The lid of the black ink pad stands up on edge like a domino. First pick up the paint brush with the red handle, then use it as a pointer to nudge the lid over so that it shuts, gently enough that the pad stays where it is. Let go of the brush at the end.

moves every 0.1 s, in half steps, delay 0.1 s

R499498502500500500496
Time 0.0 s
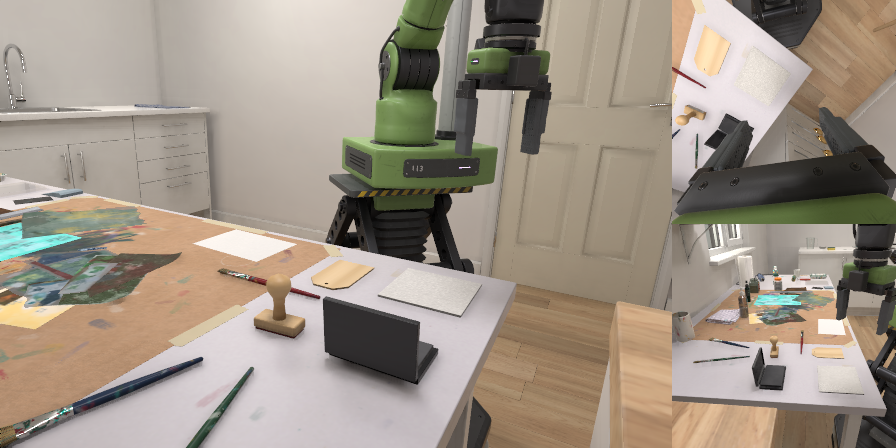C516 R555520410500600500596500527094e548421461

R490500503
R476504504500496500486
R450510509500490500500
R423516511500484500488
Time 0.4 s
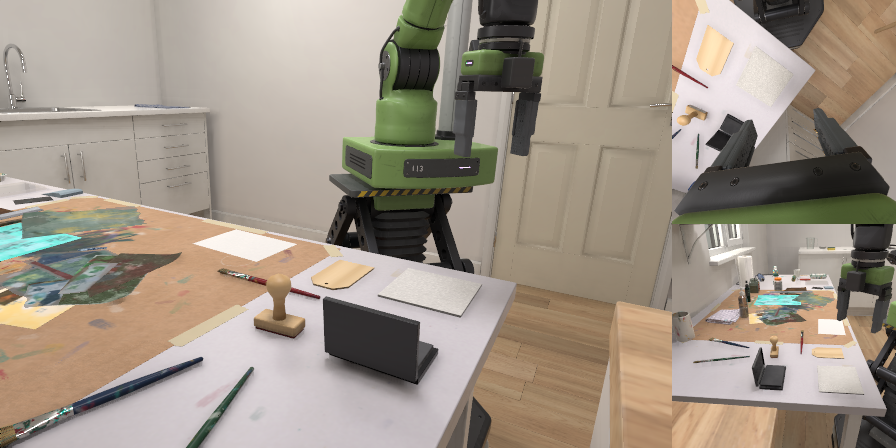C516 R552521410500600500596500529080e548421461

R400520513500478500500
R389524514500474500488
R388526516500474500500
R388528516500474500488
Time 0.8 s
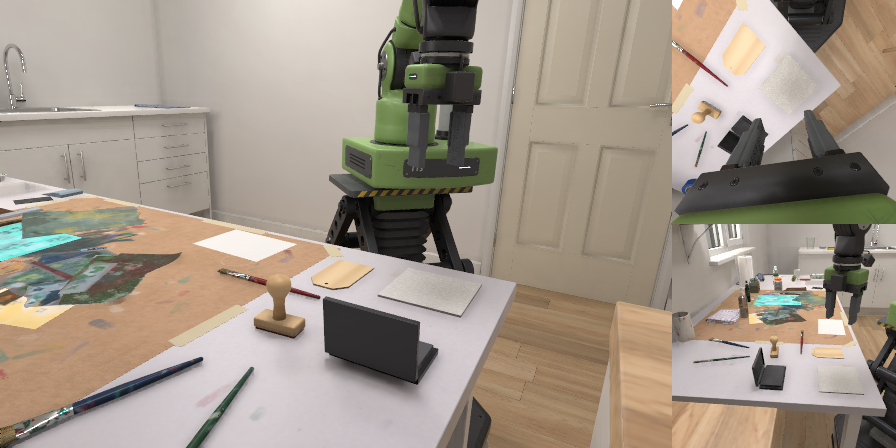C516 R532525412500600500590500544056e541421459

R388528516500474500500
R386530515500472500490
R389530514500472500500
R389532514498474499500
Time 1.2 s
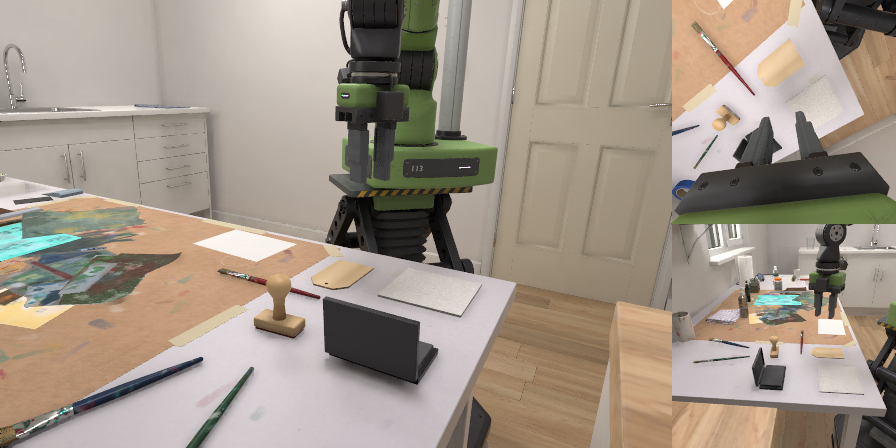C516 R506533416500600501578499562033e529427453

R391536516499474502500
R392540514499474502500
R396546512500474500500
R398552514500474500500
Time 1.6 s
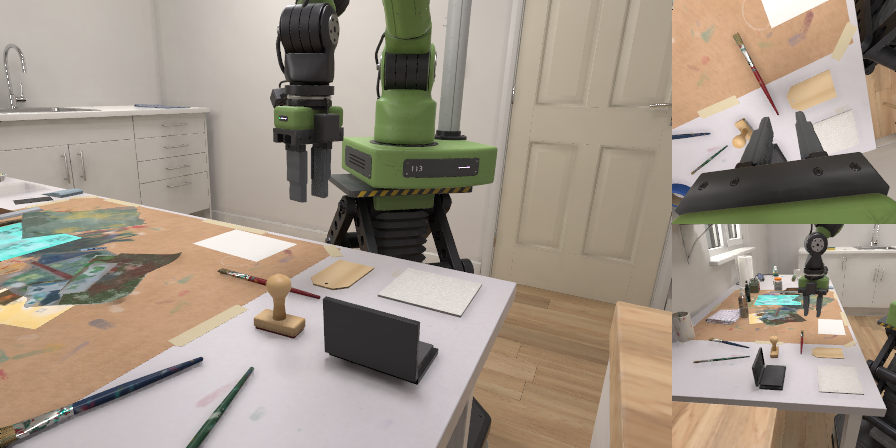C516 R487540418500600500567500574033e519433449

R412562512499474502500
R429570510497474500500
R452564506497480500500
R478548503499490502500
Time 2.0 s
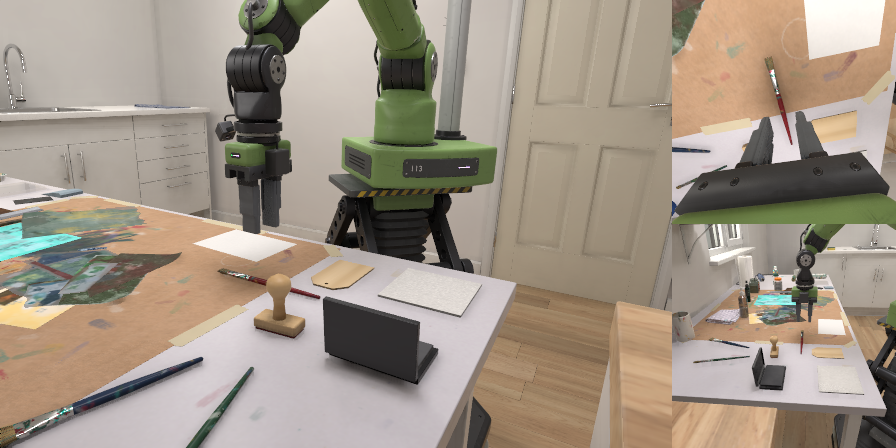C516 R468555420501600500551499586033e503449443

R494526501499496502500
R502510501
hold
hold
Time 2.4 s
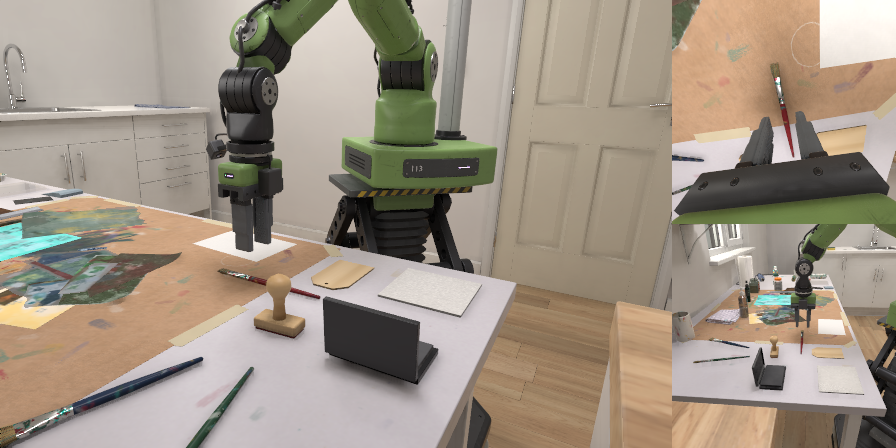C516 R468559420500600500549500587033e502452442

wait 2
R502496501
R500494503
hold
R500496503
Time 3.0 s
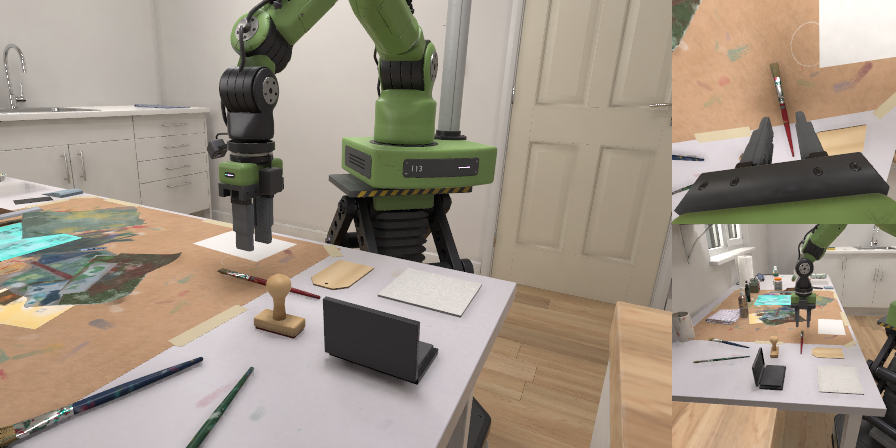C516 R468559420500600500549500587033e502451442

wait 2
R506508499
R511522496
R513542493
R512556491
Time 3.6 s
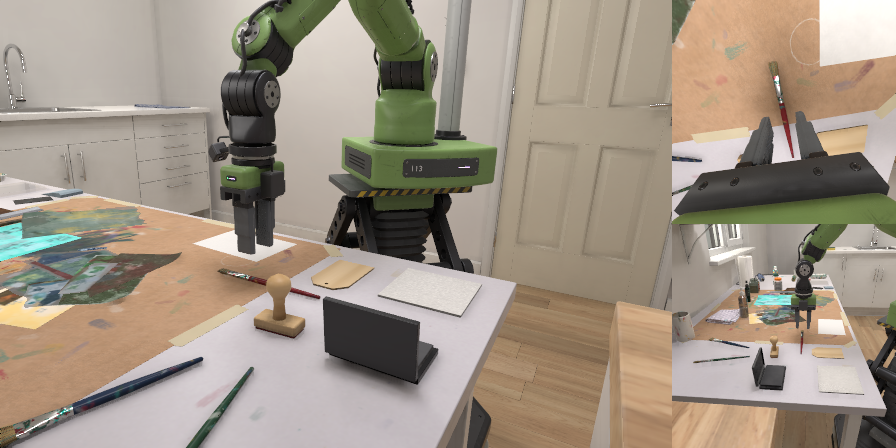C516 R469561420500600500550500587033e503453441

R508554496
R506542499
R502526501
R502516501
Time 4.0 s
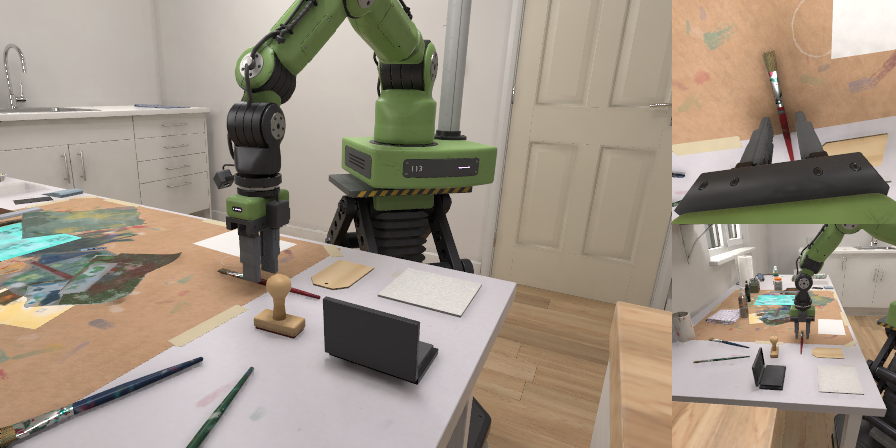C516 R471572418500600500549500587033e502461438

R500506503
hold
hold
R500498503500500500467
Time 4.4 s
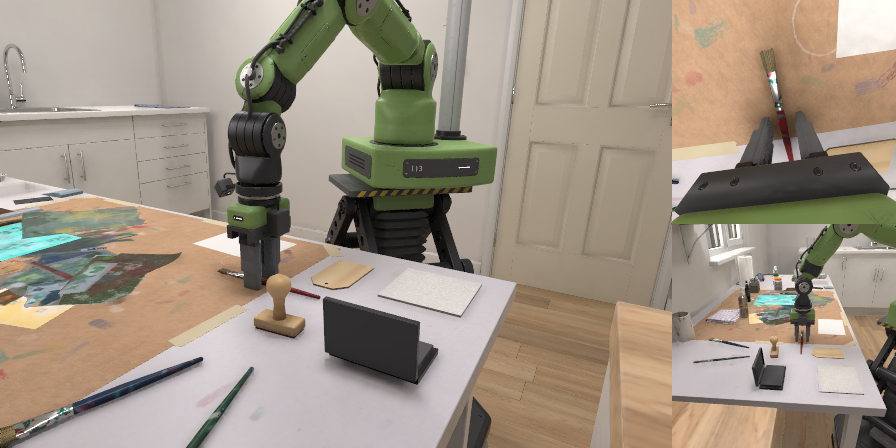C516 R471574418500600500550500587033e501463437

hold
hold
hold
hold
hold
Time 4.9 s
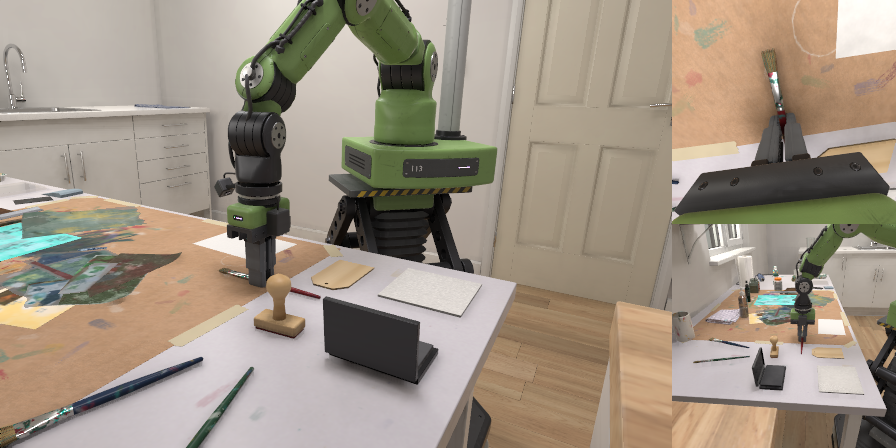C516 R471574418500600500550500587009e501463437

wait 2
R501486498
R502470494500498503500
R502446481497496510500
R504430470495494519500
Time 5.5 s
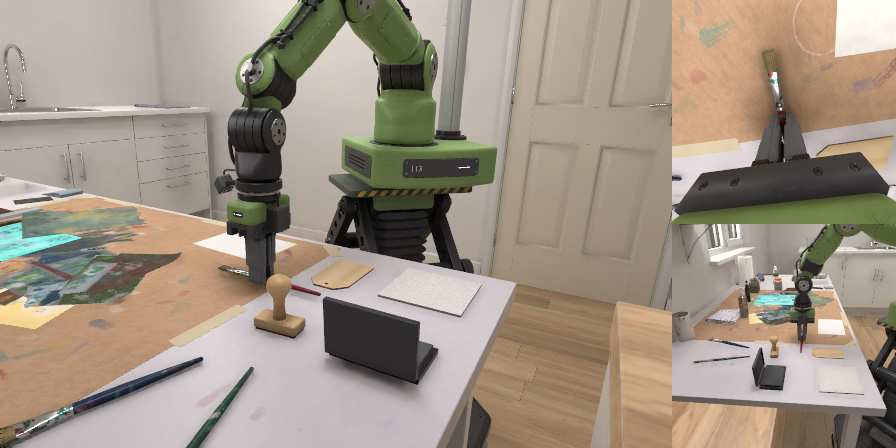C516 R471571417499600500549501587009e504459437

R505418455493492528500
R509418446494492533500
R511424440494490536500
R514428434493490538500
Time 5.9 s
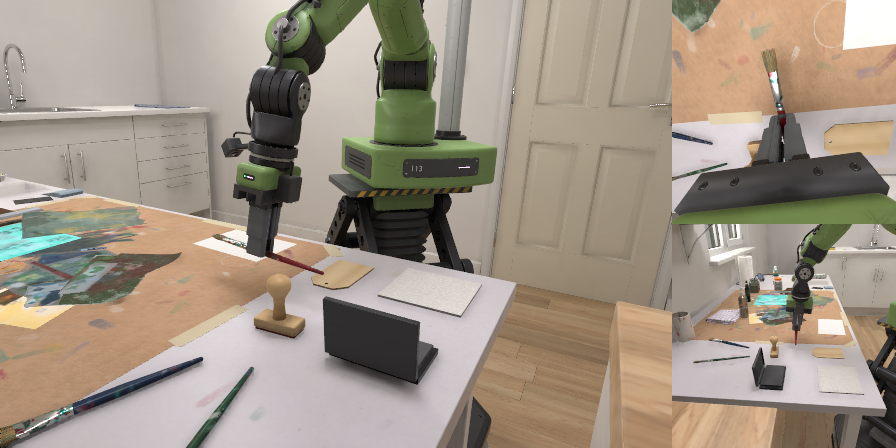C516 R472557409482598495544512589009e516450437

R515434433492490537500
R517436430492490537500
R519442431493490538500
R520446429493490538500
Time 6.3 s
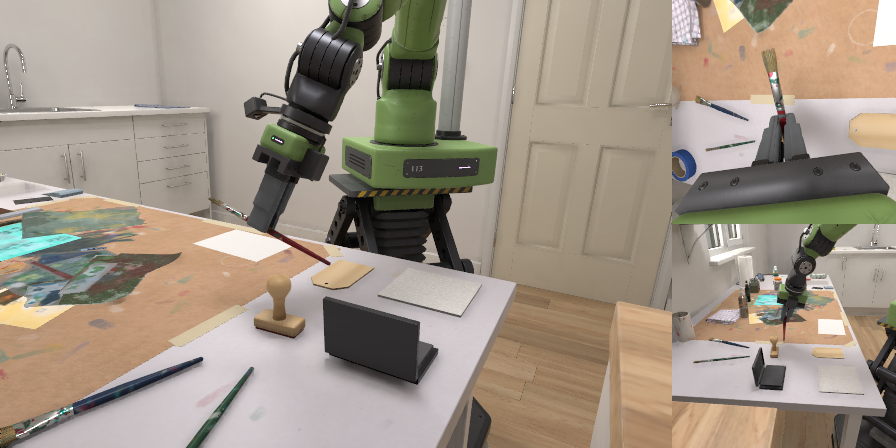C516 R475543395458590488532527591009e533446436

R523452426492488537500
R525456426492488537500
R527462427492490537500
R529468428492490537500
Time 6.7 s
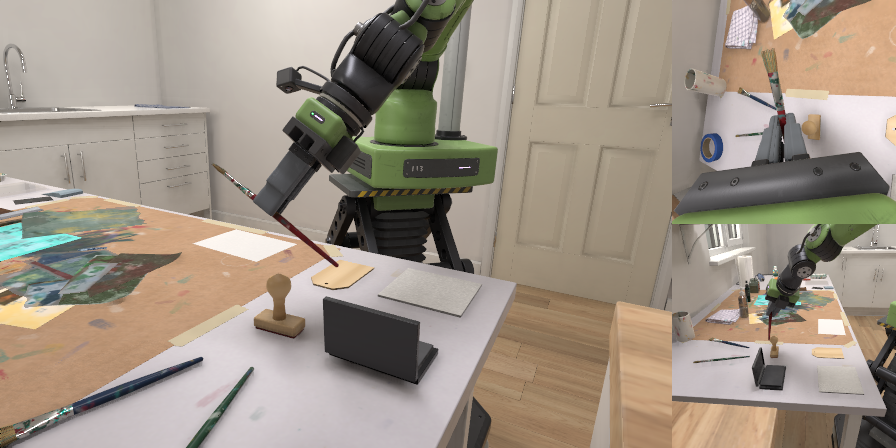C516 R480532378436574479514539591009e551454434

R529478431491490534500
R525486436492490529500
R520496449495494519500
R510504467497498510500
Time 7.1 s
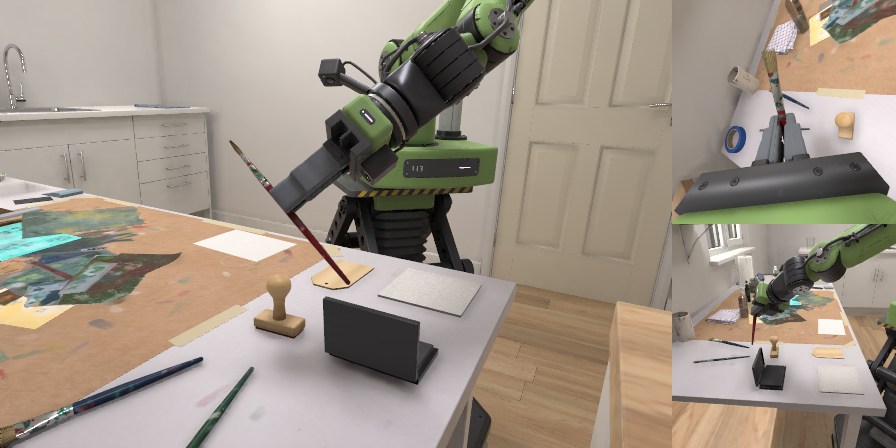C516 R485529365424558472501544590009e558464432

R504504485
hold
hold
hold
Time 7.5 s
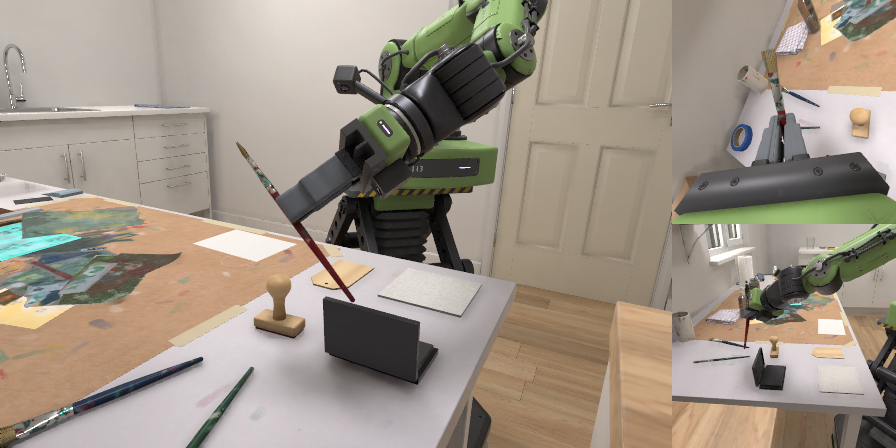C516 R487529360421554470498546589009e558470430

hold
hold
hold
R496498502
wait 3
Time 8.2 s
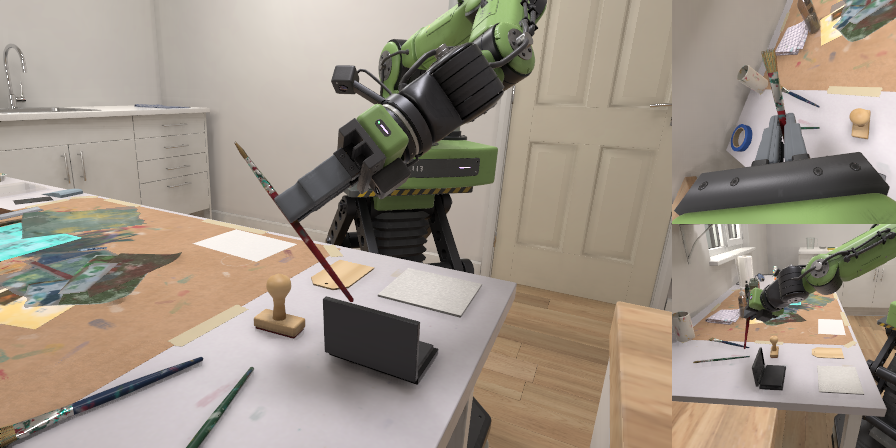C516 R487529360421554470498546589009e558470430

R501512506
R503526510
R506540515
R511542519
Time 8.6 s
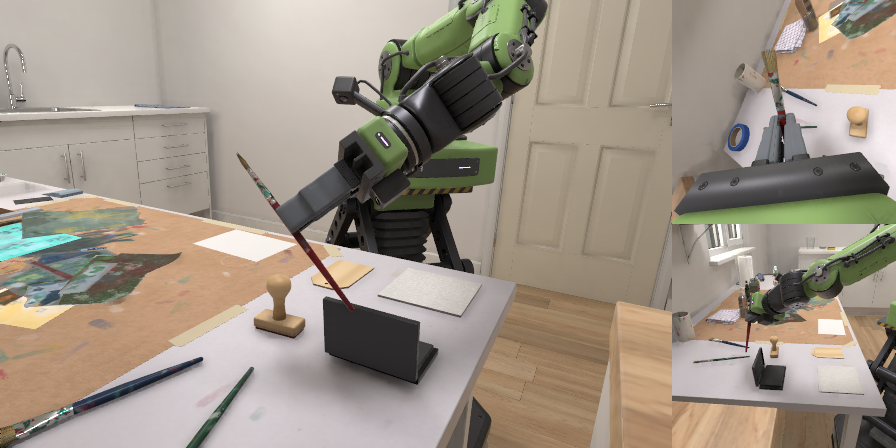C516 R487534362421554470498546589009e559472430

R510536523
R510520523
R511508524
R514498524
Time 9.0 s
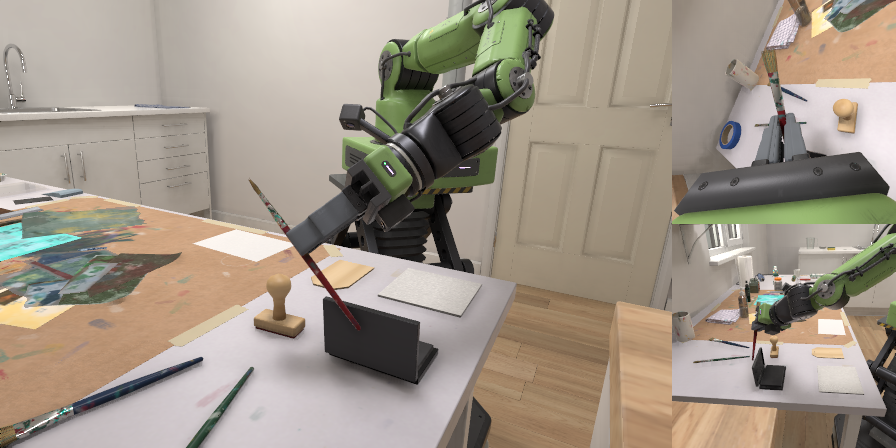C516 R489540365421554470498546589009e561474431

R513494528
R514494531
R517500536
R520504539
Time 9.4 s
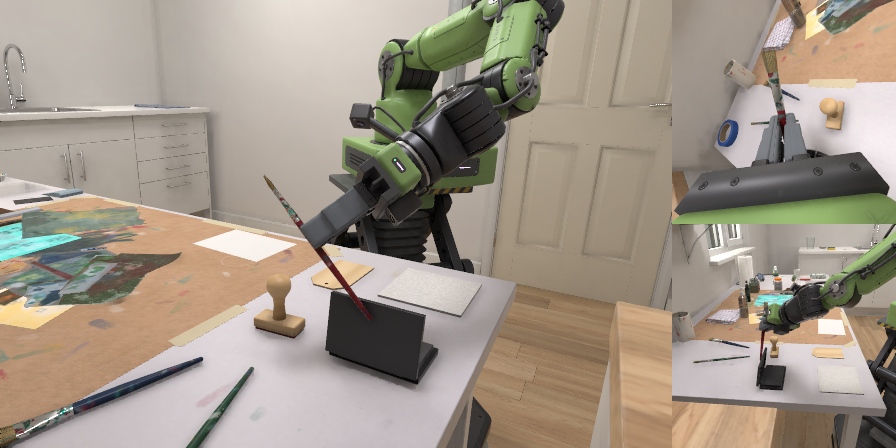C516 R493539371421554470498546589009e565470433

R520514539
R519520538
R515528532
R513530528
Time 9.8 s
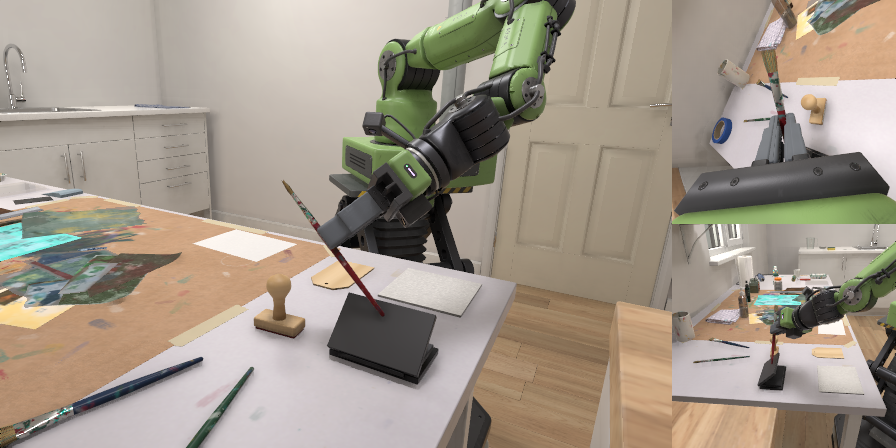C516 R497543379421554470498546589009e570469435

R510530520
R506528515
R499522507
R495516503
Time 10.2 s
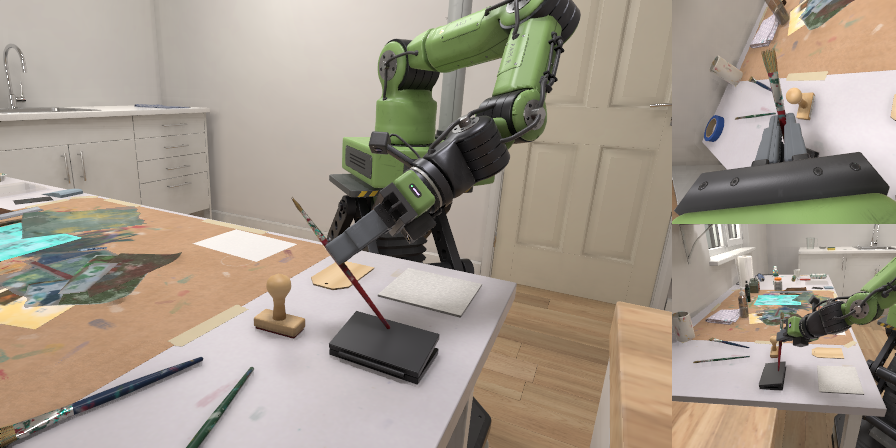C516 R499549382421554470498546589009e573472436

R492510501
R493506499
R494502501
R494502501
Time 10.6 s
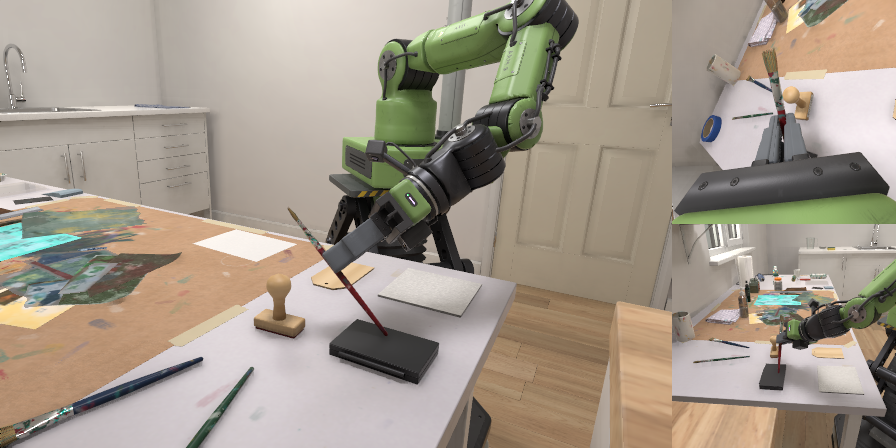C516 R498552382421554470498546589009e572474435

hold
hold
hold
R495488506
R490478513502500497500
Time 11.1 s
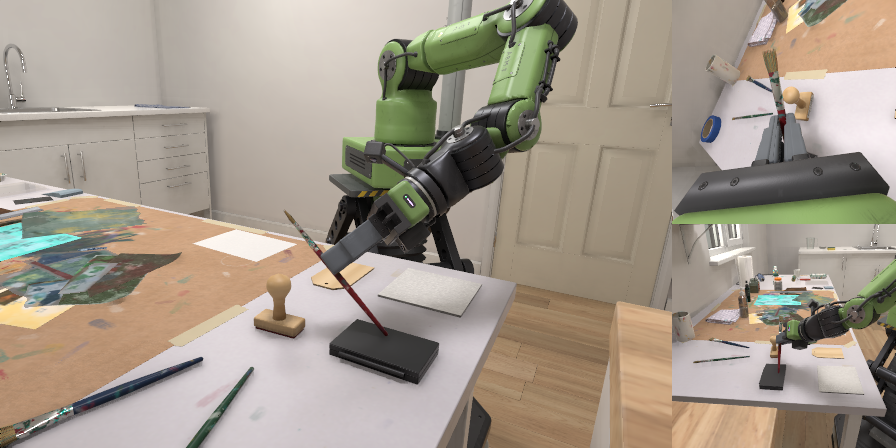C516 R497552382421554470498546589009e572475435

R478474521504502488500
R466478530506506477500
R460486537506510469500
R459494539507510465500
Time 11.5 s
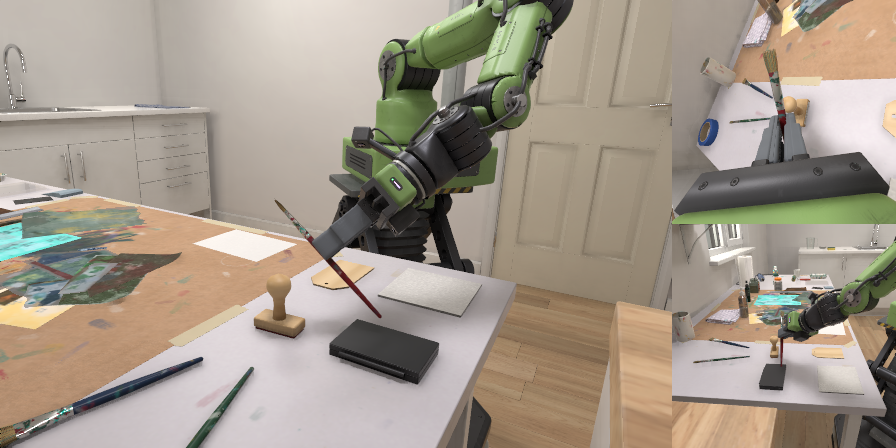C516 R493548387427563474505543590009e564462435

R459502542507510462500
R461506543507510462500
R461510546508510463500
R463514547508510463500
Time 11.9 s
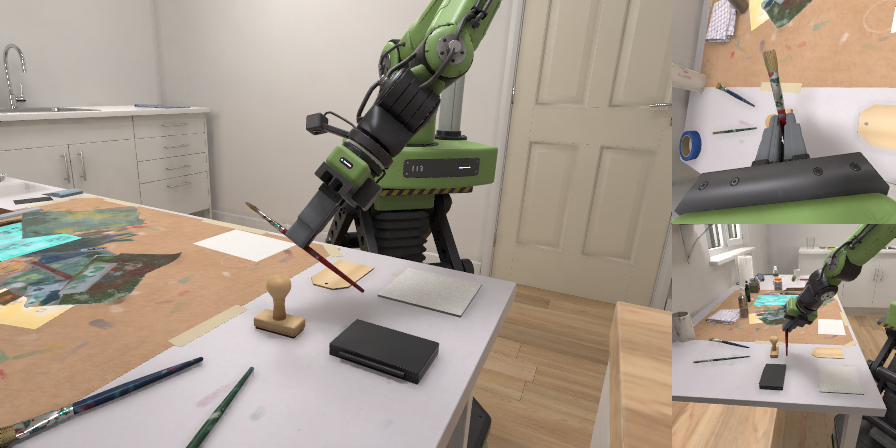C516 R485549395444581482522535591009e547451435

R464518548508510463500
R464522548506510464500
R466528550506512464500
R470532548508512463500
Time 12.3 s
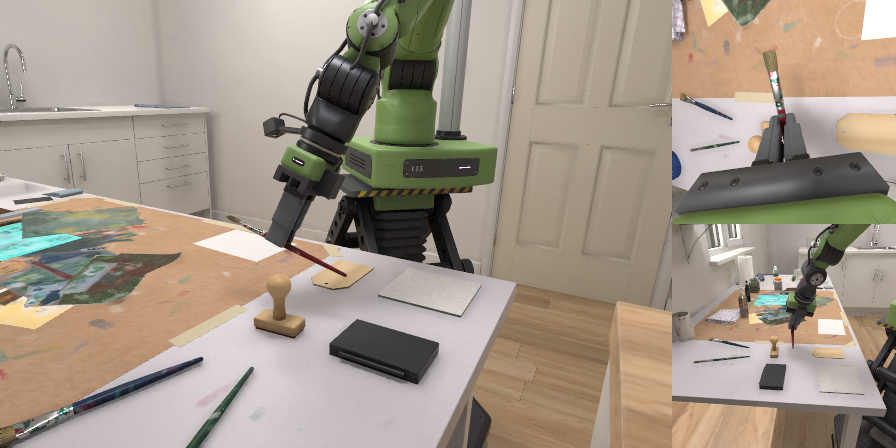C516 R478552404462592490534524591009e533448435

R474538549508510463500
R477546545507508465500
R481554541506510467500
R486556534505508471500
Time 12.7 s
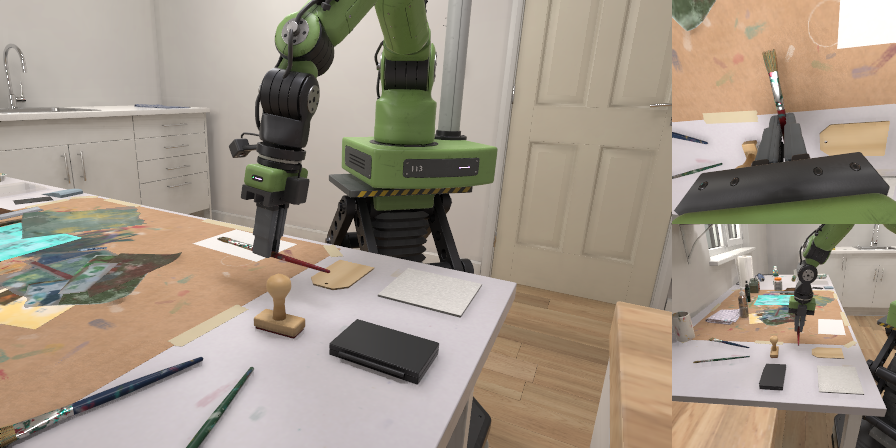C516 R473561413486599497545509589009e514452437

R491550524504504482500
R494542513501502493500
R501528506
R499516504
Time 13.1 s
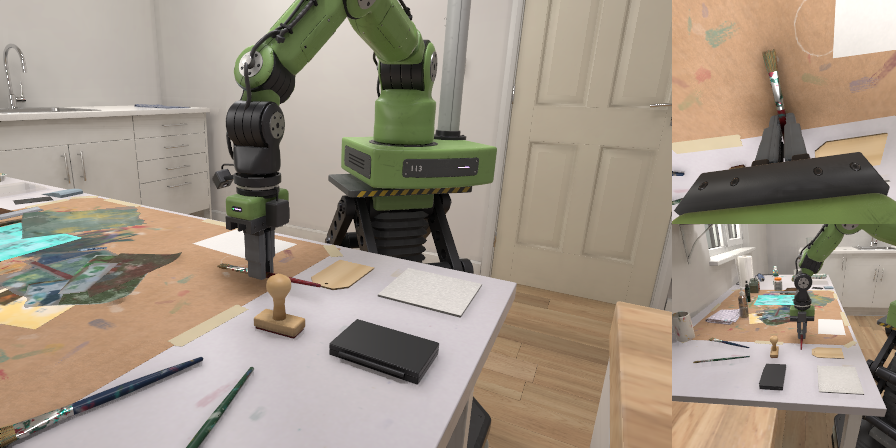C516 R470573418501600500549499587009e501462437

R499504502
hold
hold
R502500501500500500519
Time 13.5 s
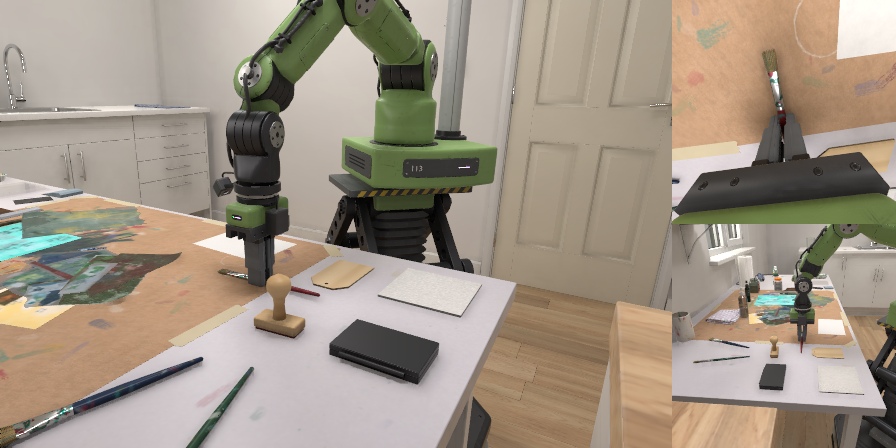C516 R470574418500600500549500587009e501463437

hold
hold
hold
hold
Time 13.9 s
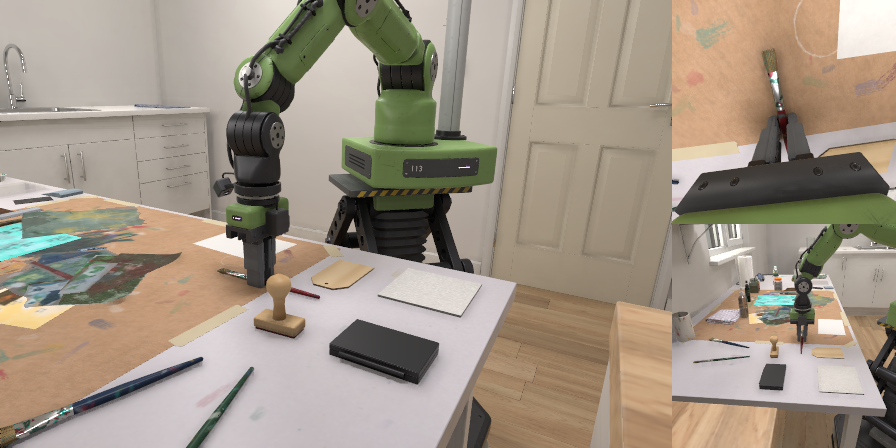C516 R470574418500600500549500587028e501463437

hold
R500490503
R500478503
R499456502
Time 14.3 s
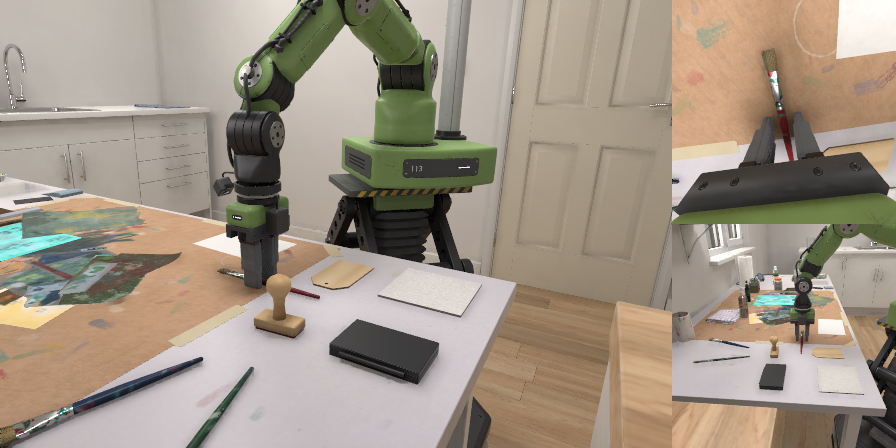C516 R470573418500600500549500587028e501463437

R499430502
R500414503
R502408501
R502420501
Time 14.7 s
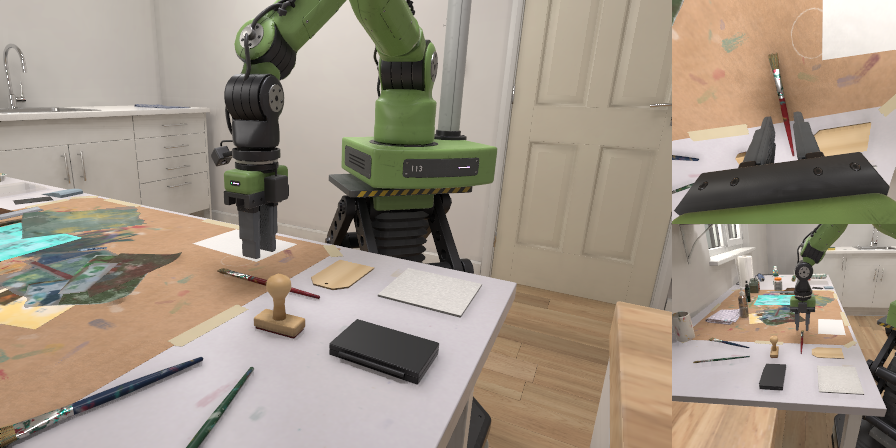C516 R470559418500600500549500587028e504453440

R502442501
R502468501
hold
hold
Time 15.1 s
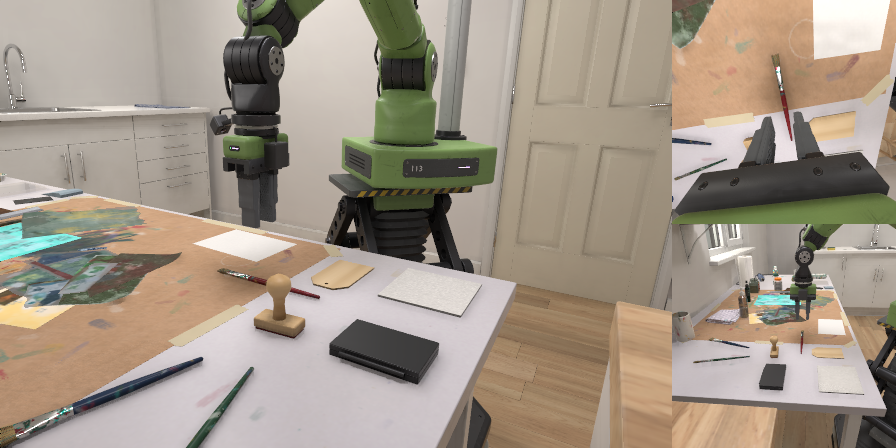C516 R470549418500600500549500587028e506445444

hold
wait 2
R502498504
hold
hold
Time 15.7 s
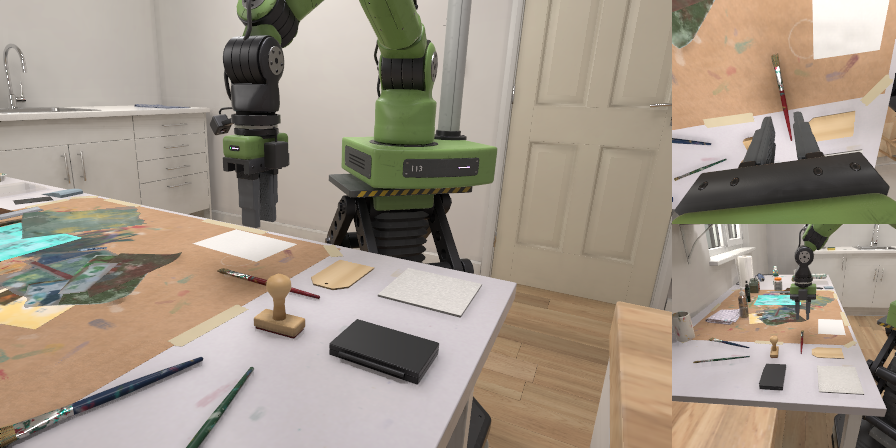C516 R471549418500600500549500587028e506445444

hold
hold
hold
hold
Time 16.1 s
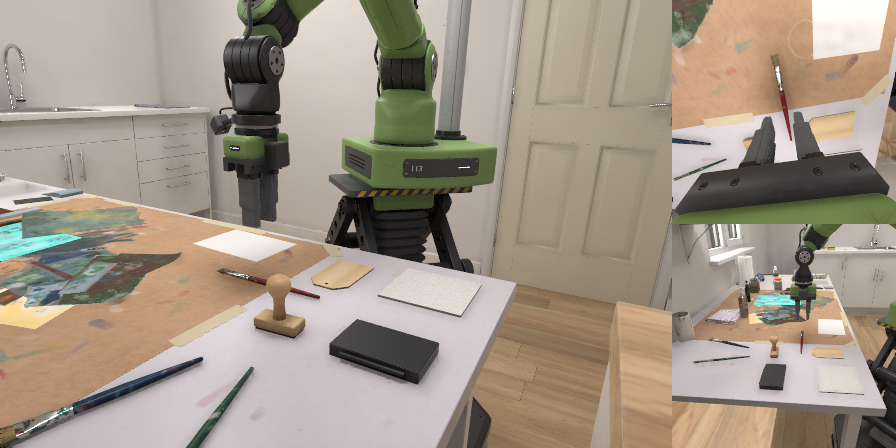C516 R470549418500600500549500587028e506445444

hold
hold
hold
